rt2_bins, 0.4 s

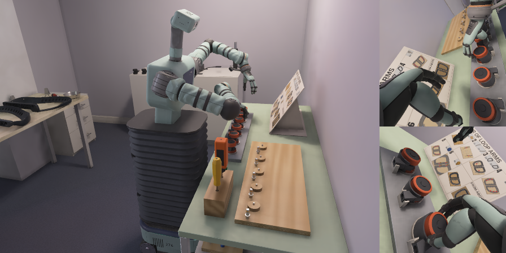R 362 107 75, 3 -2 -100, 87 50 2, 43, tips 12 10 105, 20 65 105, 5 66 106. L 392 300 180, 0 0 -100, -71 71 0, 66, tips 13 0 105, 20 -78 106, 5 -79 106. Base. Camera 542 -1339 661, -29 87 -40, 96 29 -5

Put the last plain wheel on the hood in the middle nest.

0 127 128 126 129 127 126 106 128 113 130 129 136 128 128 138 130 128 128 128 128 128 128 45 128 128 128 128 128 128 128 128 128 128 128 128
